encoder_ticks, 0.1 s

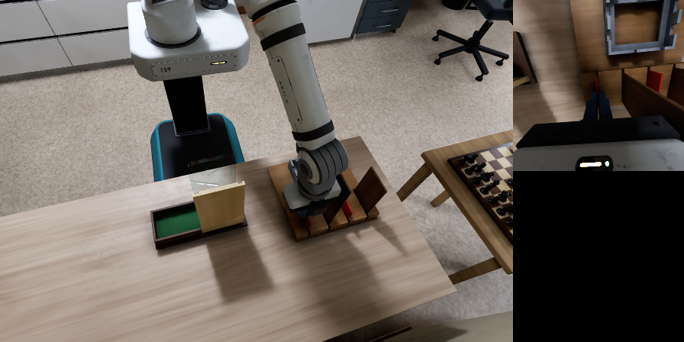R joints -19 57 78 5 44 13, 666 223 64, -1 6 -100, -4 100 6, 3. Torso joints 515. Base. Camera 919 1 709, -51 18 -84, 26 97 5
1831,2693,2940,2102,2552,2200,3,515,0,0,2048

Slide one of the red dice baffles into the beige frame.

1831,2686,2942,2102,2557,2201,3,515,0,0,2048
